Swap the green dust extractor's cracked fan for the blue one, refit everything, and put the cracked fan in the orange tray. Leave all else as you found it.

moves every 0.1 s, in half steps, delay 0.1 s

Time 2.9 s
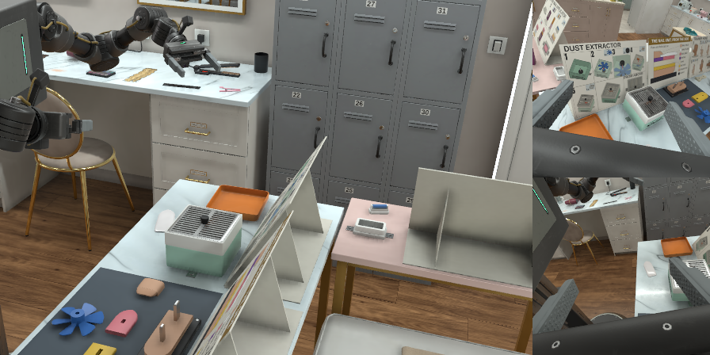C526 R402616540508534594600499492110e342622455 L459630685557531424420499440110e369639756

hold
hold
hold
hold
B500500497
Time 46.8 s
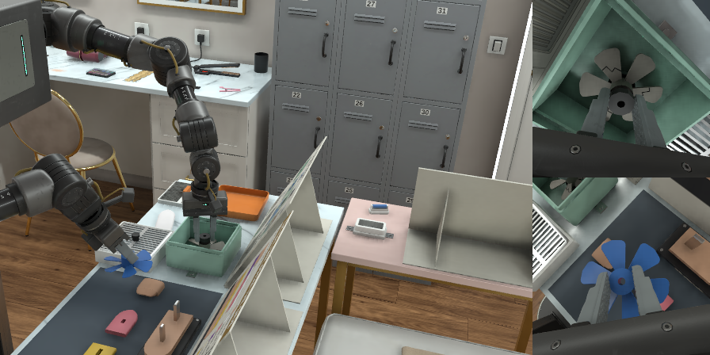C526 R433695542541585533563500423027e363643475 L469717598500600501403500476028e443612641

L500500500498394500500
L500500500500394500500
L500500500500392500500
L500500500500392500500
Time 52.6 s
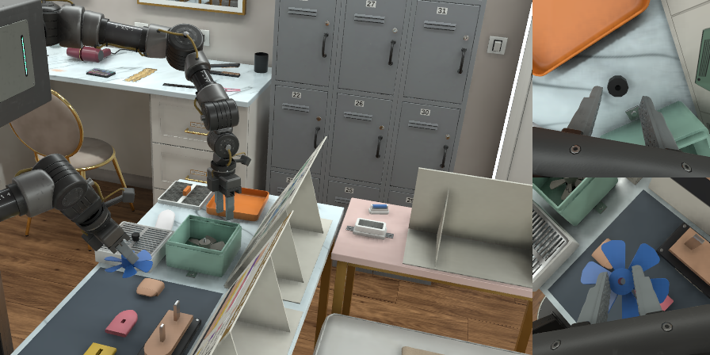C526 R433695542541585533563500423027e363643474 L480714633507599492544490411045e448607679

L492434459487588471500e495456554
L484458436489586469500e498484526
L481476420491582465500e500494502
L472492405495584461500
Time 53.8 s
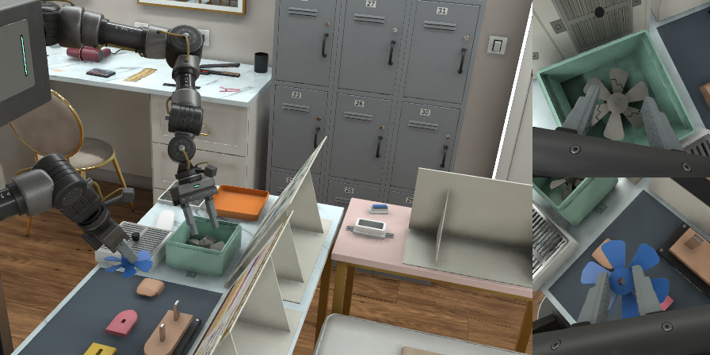C526 R433695542541585533563500423027e363643475 L470711597533585458421500439052e447612676

L500548502
L500526500
L498510502500500500460
L498500500500500500460
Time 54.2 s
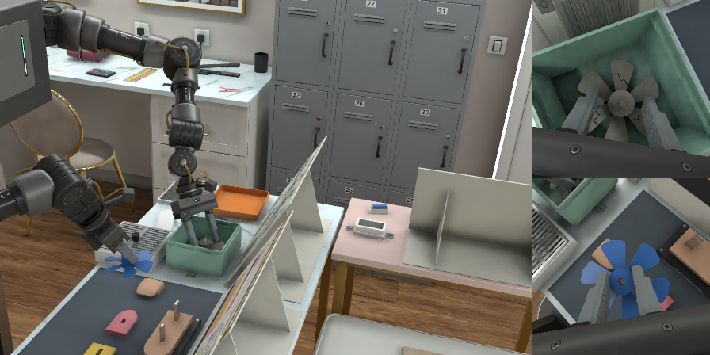C526 R433695542541585533563500423027e363643474 L470720597532585458421500439048e446619674

L500500500500500500460
L500500500500500500466
hold
hold
hold
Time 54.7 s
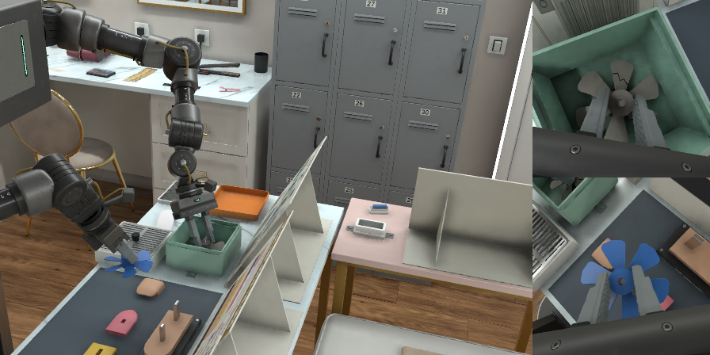C526 R433695542541585533563500423027e363643475 L470720597532585458421500439029e446619674

hold
R516502526 L500466500
R533504553 L500436500
R549506579 L502420502
R556506589 L502428504
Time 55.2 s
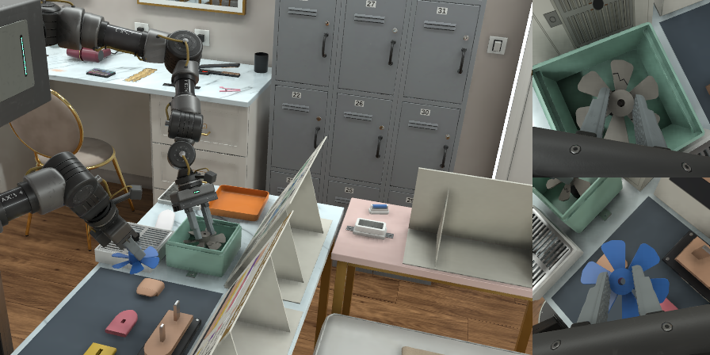C526 R437695548541585533563500423027e368644478 L470712597533585458421501439029e447615676

R560506594 L505442516500496500500
R560506594500500498500 L509458533500492500500e501462528
R560506592 L517478558500488500500
R560508594 L521490576500484500500
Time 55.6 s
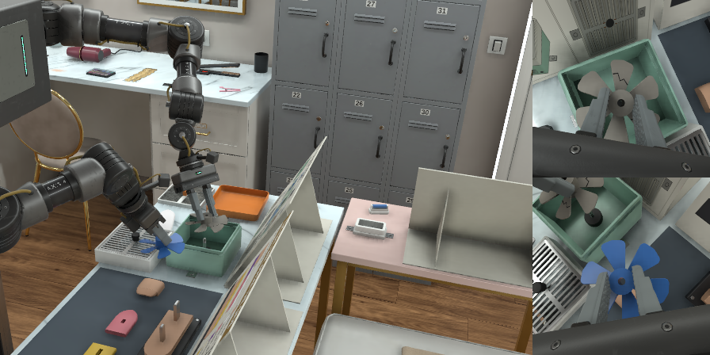C526 R451697569541585534564500423027e385646498 L472701603535585460424500435029e447605683

R560506596 L527498599500478500500
R558506596 L532500613500474500500
R554506587 L533500620500474500500e476492584
R551506577 L533500621500474500500e472490582
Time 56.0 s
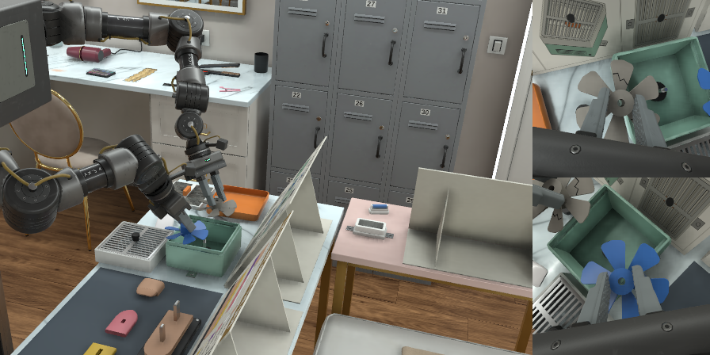C526 R462699586541585533564500423027e394645512 L477701622540585465434500425029e445604695

R539506560 L532500617500474500500e469496579
R530510543 L532500615500474500500e463508581
R518524526 L530500611500474500500e461510575
R509538513 L529500605500476500500e464504563
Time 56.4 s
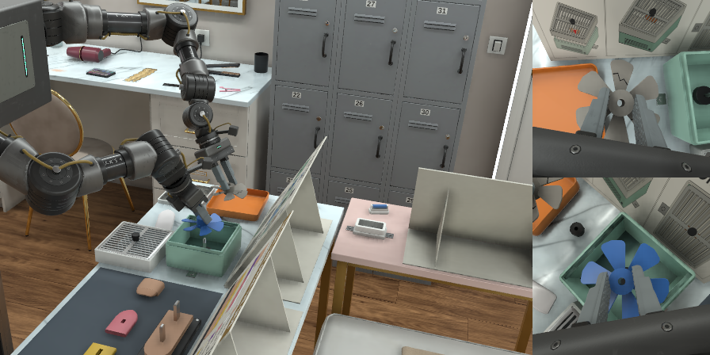C526 R469701598541585533563500423027e400643526 L484701646546585473449500414029e439604712

R502542504 L526506593500478500500e470506547
R500536498 L521514576502480500500e479506532
R498520498 L513534551502486500500
R498508498 L509554533
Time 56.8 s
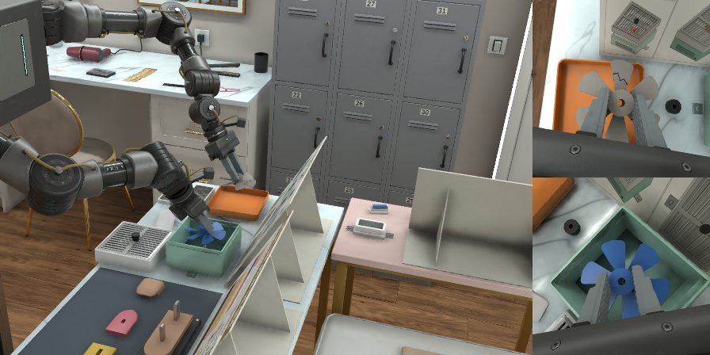C526 R470709599541585533563500423027e399646529 L489703664549585480462500407029e432605723

L505560516
L501552506
L500530500
hold
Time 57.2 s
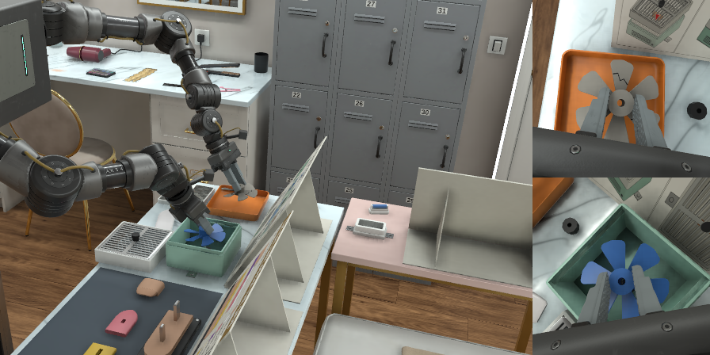C526 R470709599541585533563500423027e399646529 L490714667549585481463500407029e432612721

hold
hold
hold
L497522506
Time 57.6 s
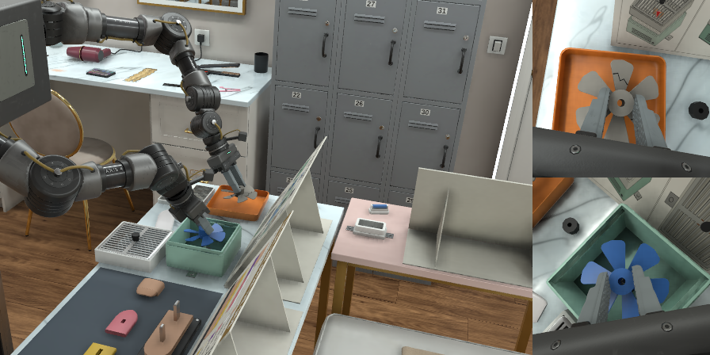C526 R470709599541585533563500423027e399646529 L490714667549585481463500407029e432612721

R500500500 L495544510
L493550509
L497538506
L498522502
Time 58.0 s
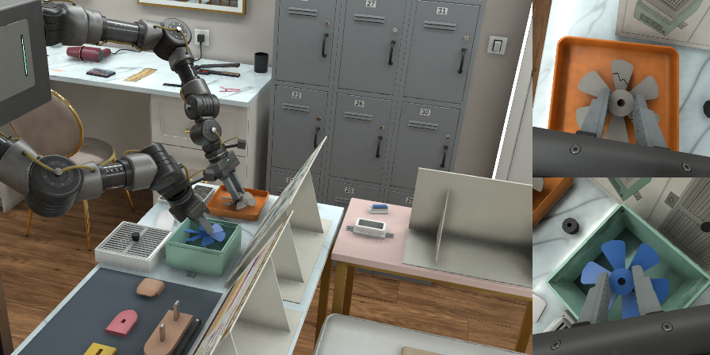C526 R470709599541585533563500423027e399646529 L489723668549585481464500407029e432618720

hold
hold
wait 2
R500502500
R500506500
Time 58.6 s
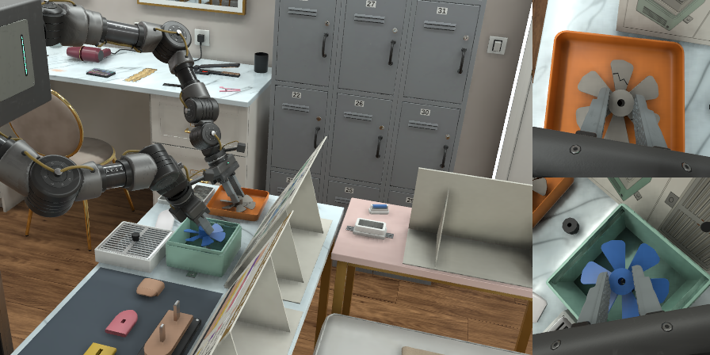C526 R470709599541585533563500423027e399646529 L489724668549585481463500407029e432619720

R500510500
R500512502
R500512502
R500512500
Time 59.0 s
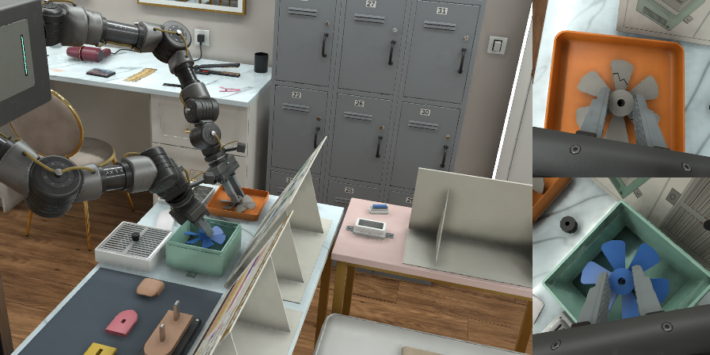C526 R470711599541585533563500423027e398647530 L489724668549585481463500407029e432619720

R500512500
R498512500
R498512500
R500512500
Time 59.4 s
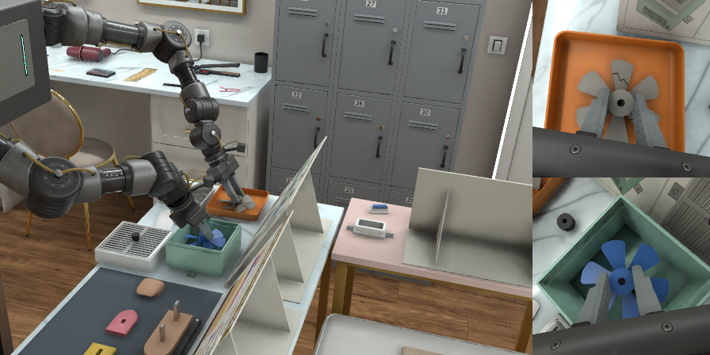C526 R470714599541585533563500423027e398648531 L489724668549585481463500407029e432619720

R500512500
R500512500
R500512500
R500510500
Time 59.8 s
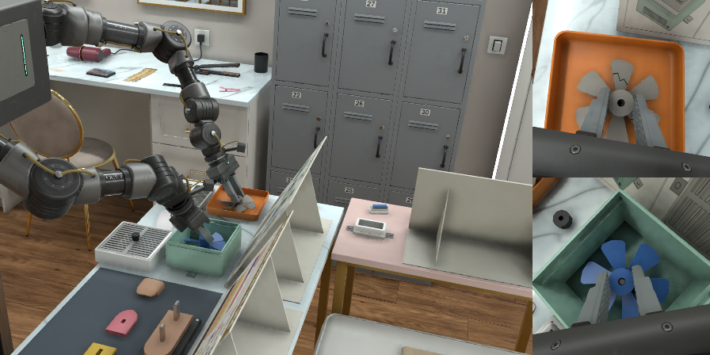C526 R470716599541585533563500423027e397649531 L489724668549585481463500407029e432619720

R500510500
R500512500
R500512500
R500512500
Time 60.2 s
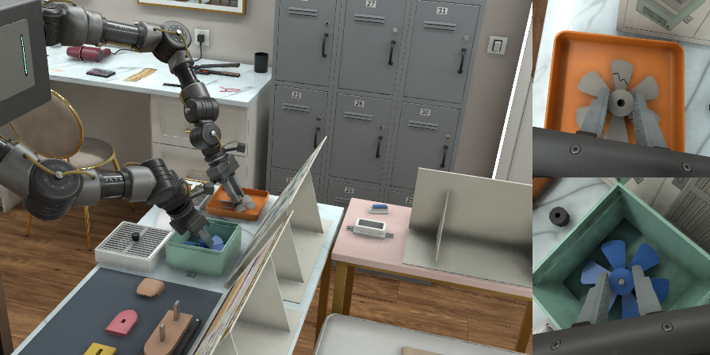C526 R470719599541585533563500423027e397649532 L489724668549585481463500407029e432619720

hold
hold
R500502500
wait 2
R500502500500500500519 L500500500500500500517
hold
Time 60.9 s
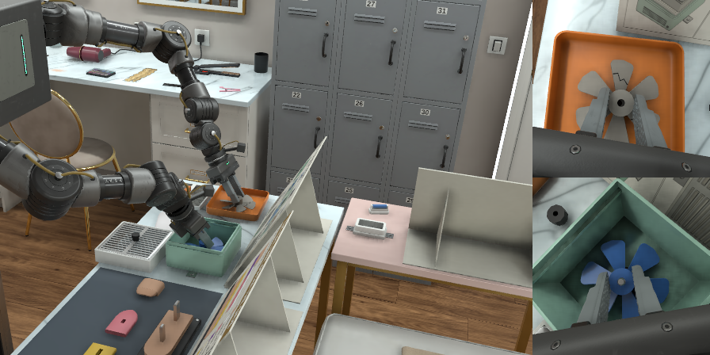C526 R470720599541585533563500423027e397650532 L489724668549585481463500407029e432619720

hold
hold
R498490498 L500492500498498500500
R498462498 L500468500496494504500
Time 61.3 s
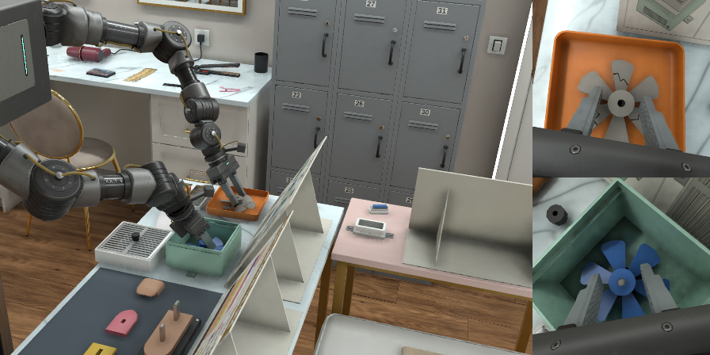C526 R470720599541585533563500423046e397650532 L489723668549585481464500407046e432618720

R500436500 L498446498493488509514e503460510
R500428502502500496500 L495442491490476519500
R494438501505500494514 L492458481488464527500
R484450499507500493500e489508465 L488478459485456533500
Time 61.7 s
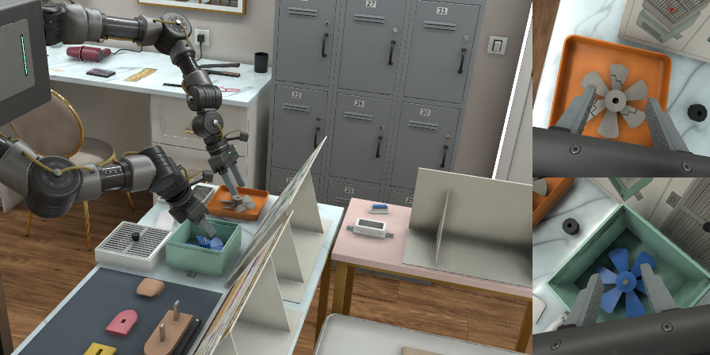C526 R470708599543584534563499423046e398647529 L488714668544588482476492403060e432612721

R468464497509500493500e477522462 L484494436487448537500
R444484497509500493500 L478502410490432545500
R424496497509500491500 L473502395495420550500
R404502497509498489500 L472502393502418546500
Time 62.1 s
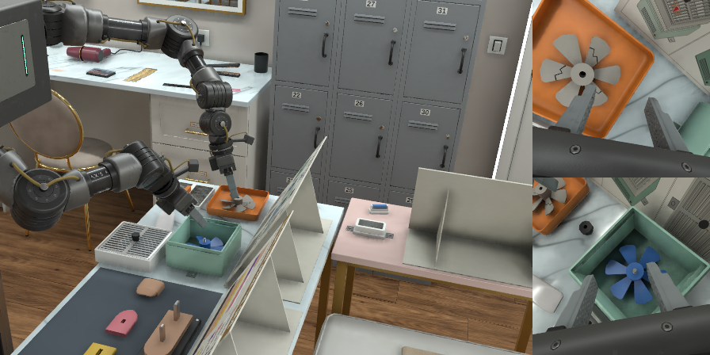C526 R462702599547579538563500422060e394650521 L485713654524596487520482404060e439612709

R390502496511498487500 L473500401508422541500
R384502497511500487500 L477500424511438529500
R384504497511500487500 L483500446510456519500
R390502500511500489500 L490500475505476511500
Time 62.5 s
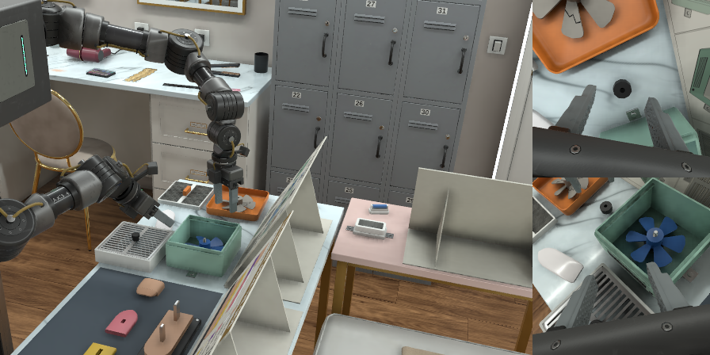C526 R437702598555571545563500423060e376663506 L479713635502600500568499427060e446616679

R402502499509500489500
R424502501507500491500 L500500502
R448502499505498494500
R474500500
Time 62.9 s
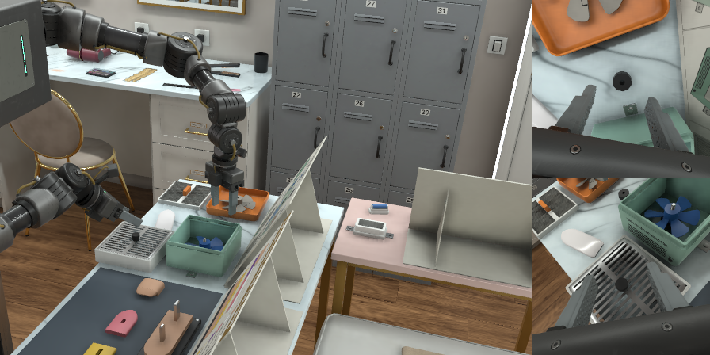C526 R421702598559565548563500423060e361669500 L479713634500600500571500430060e446617677

R492502499502500498500
hold
hold
hold
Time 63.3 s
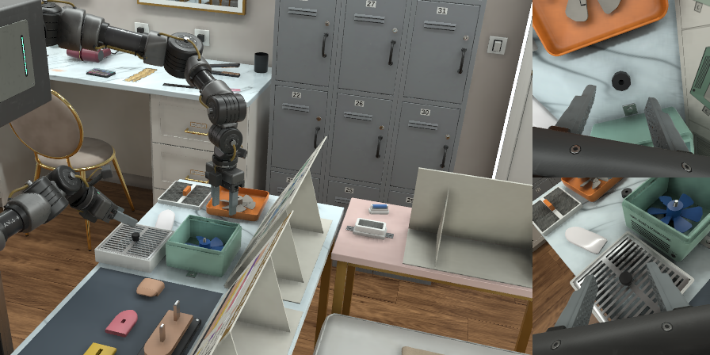C526 R420702598559564549563500423060e359670499 L479713634500600500571500430060e446616677

hold
L500526500500500500491
L502550500
R500500500 L500560500
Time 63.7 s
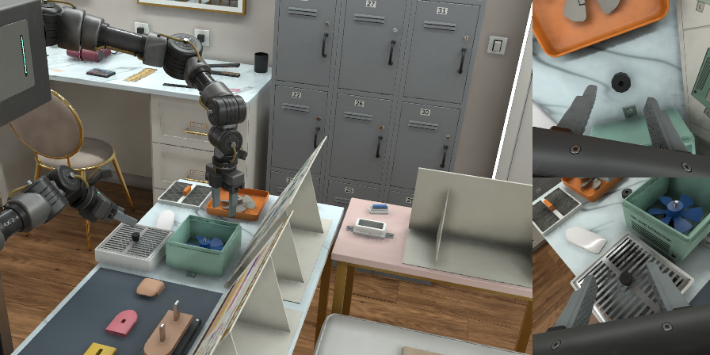C526 R420702598559564549563500423060e359670499 L479716634500600500571500430051e446617676

L500552500
L498546500
L500538500500500498500
L500522500
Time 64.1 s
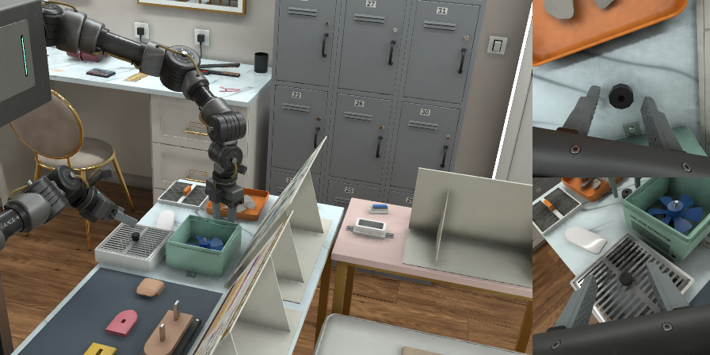C526 R420702598559564549563500423060e359670499 L479728634500600500571500430051e444626671

hold
hold
L500500502500500500460
L500500500500500500460
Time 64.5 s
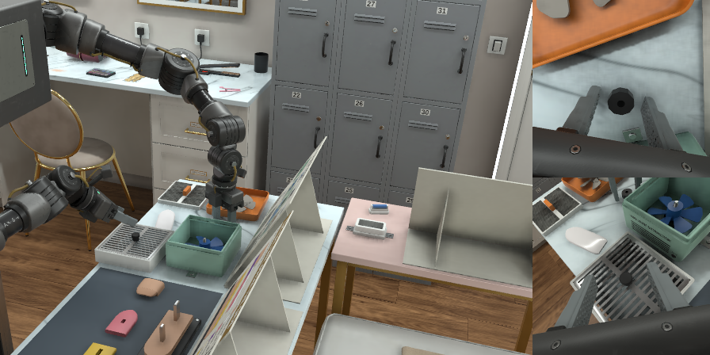C526 R420702598559564549563500423060e359670499 L479729634500600500571500430051e444627671

L500500500500500500460
L498500500500500500468
hold
L500500500
hold
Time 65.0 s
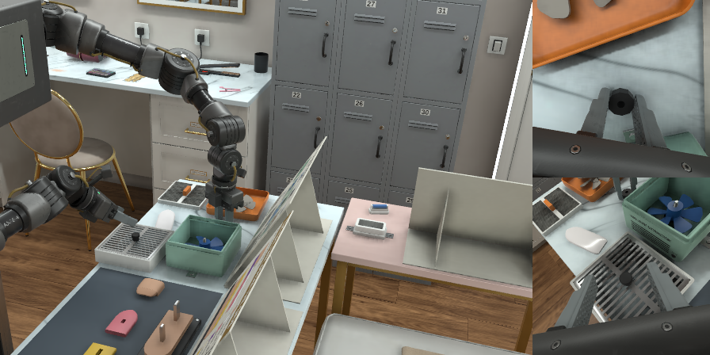C526 R420702598559564549563500423060e359670499 L479729634500600500571500430028e444627671

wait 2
L500468500e509472511
L500436500
L502410500
L498406500
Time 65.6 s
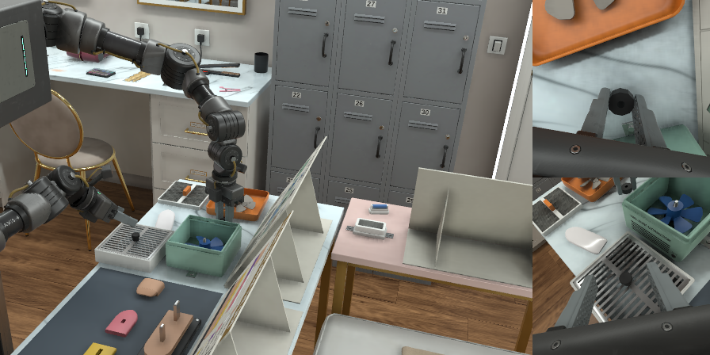C526 R420702598559564549563500423060e359670499 L479721634501600500571500430028e446619675

L497410494
L495422484500494500500
L494444473500466500500
L491464465500434502500e504472476
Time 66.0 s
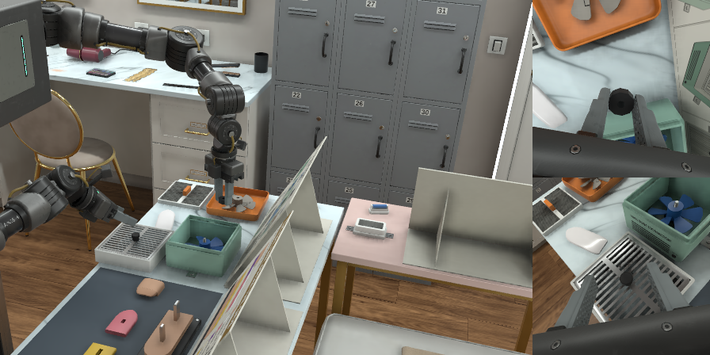C526 R420702598559564549563500423060e359670499 L479704632501600500574499432028e447610677

L486480459500410502500e505472464
L486486453500398500500e504476460
L483494446500392500500e502496456
L483498442500392500500e498498454
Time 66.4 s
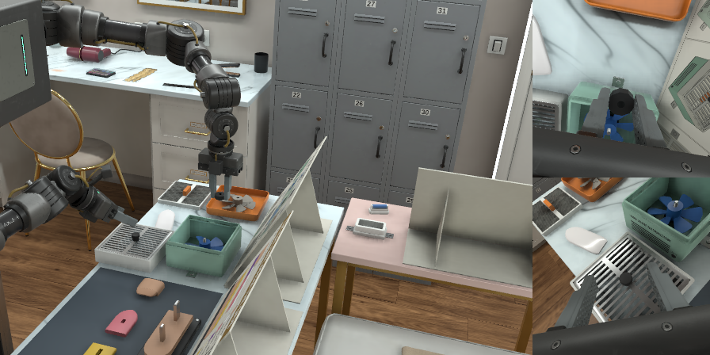C526 R420702598559564549563500423060e359670499 L476700624500600500598500480028e448606672

L483500440500392500500e497492447
L483500440500392500500e495496449
L481498440500390500500e495504447
L481500442498392500500e494504453
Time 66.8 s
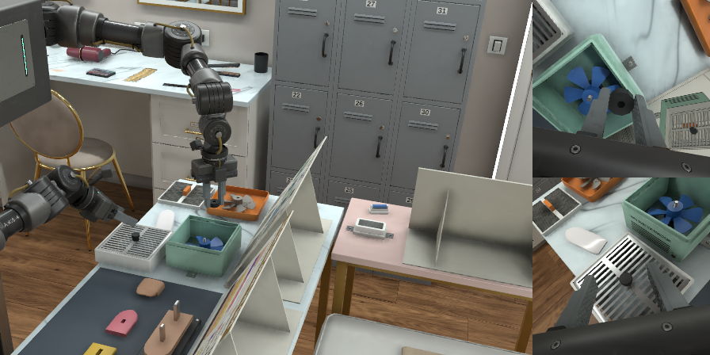C526 R420702598559564549563500423060e359670499 L473699613500600501585499553028e448606661

L485502448498398500500e494502457
L486506453500404500500e490514459
L489516463500426500500e491526463
L492526473500452500500
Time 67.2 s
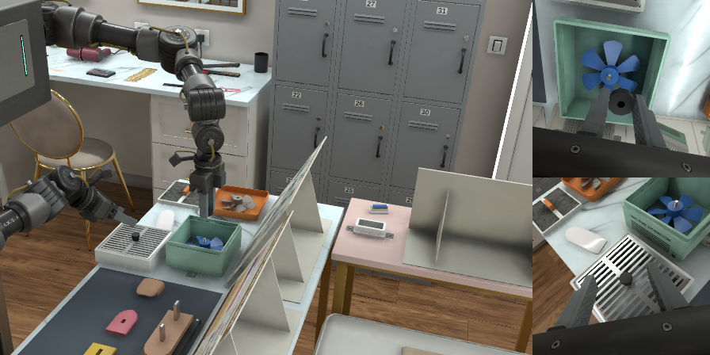C526 R420702598559564549563500423060e359670499 L469700601500600500521500598028e446609650

L495542486498476500500
L499552494
L500552500
L500542502
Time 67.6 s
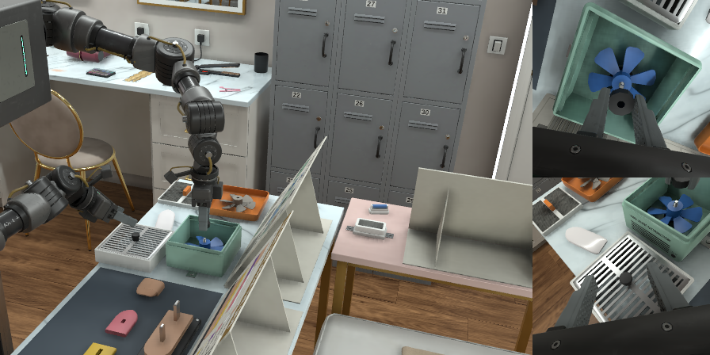C526 R420702598559564549563500423060e359670499 L469709598500600500506500600028e444616647

L500522500
hold
hold
hold
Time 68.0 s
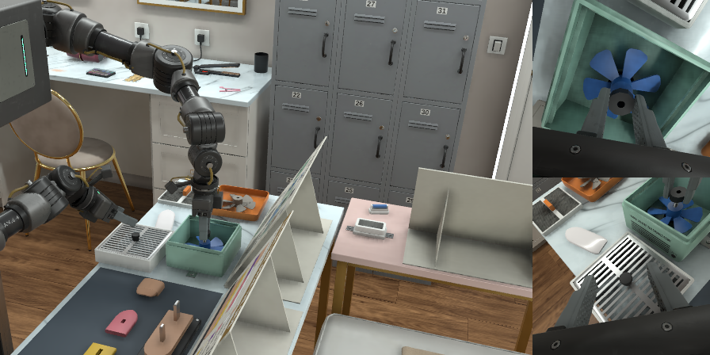C526 R420702598559564549563500423060e359670499 L469713598500600500506500600028e443618647

L500500500
L500504500
L498510500
L498512500
L500512500
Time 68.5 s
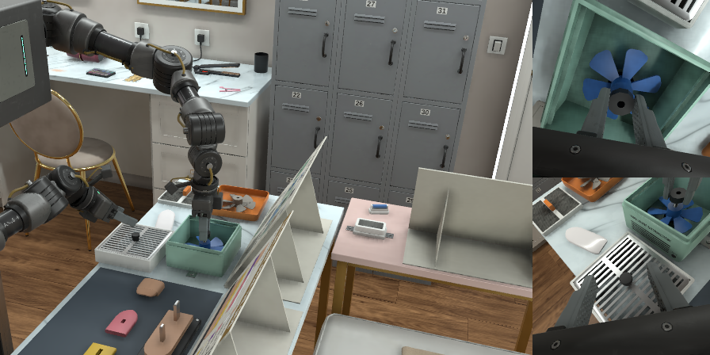C526 R420702598559564549563500423060e359670499 L469714598500600500506500600028e443619646

L500512500
L500510500
hold
hold
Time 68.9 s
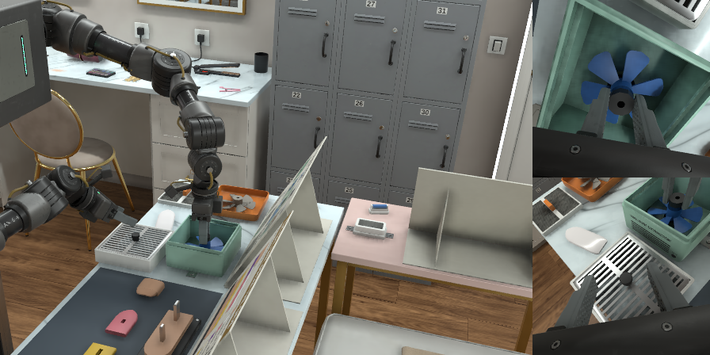C526 R420702598559564549563500423060e359670499 L469716598500600500506500600028e443620646

L500502500500544500500
L500502500500588500500
L500502500500610500500
L500502500500612500500
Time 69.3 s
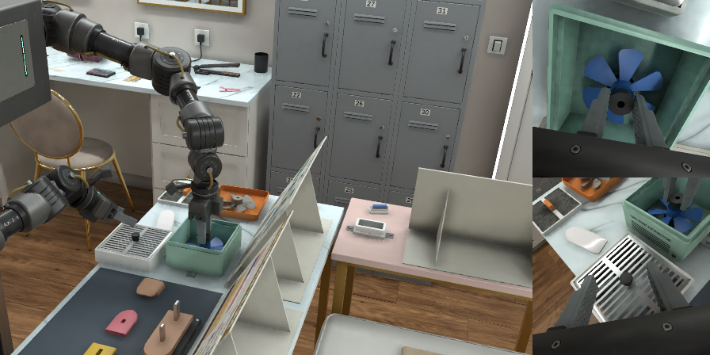C526 R420702598559564549563500423060e359670499 L469716598500600500534500594028e443619645

L500502500500614500500e501470488
L500502500500612500500
L500502500500610500500
L500502500500612500500e501488490
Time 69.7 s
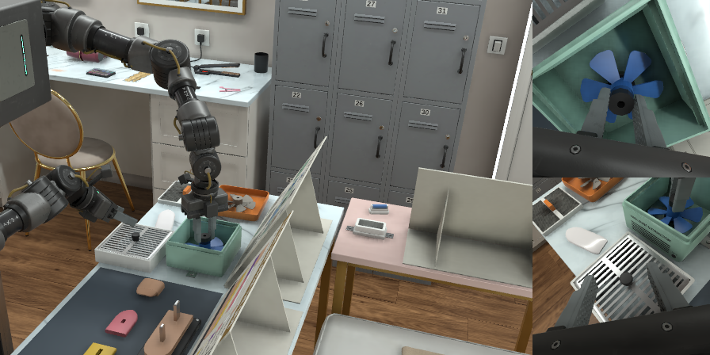C526 R420702598559564549563500423060e359670499 L469716598500600500594500533028e443612642

L500502500500612500500e501496494
L500502500500612500500e500502496
L500502500500612500500e500506498
L500502500500612500500
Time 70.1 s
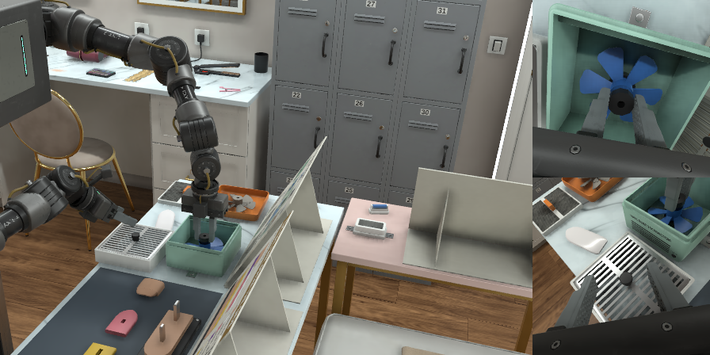C526 R420702598559564549563500423060e359670499 L469716598500600500590500456028e443611641

L500502500500612500500e500502498
L500502500500612500500e498502504
L500502500500612500500e500504500
L498502500500612500500e500502500
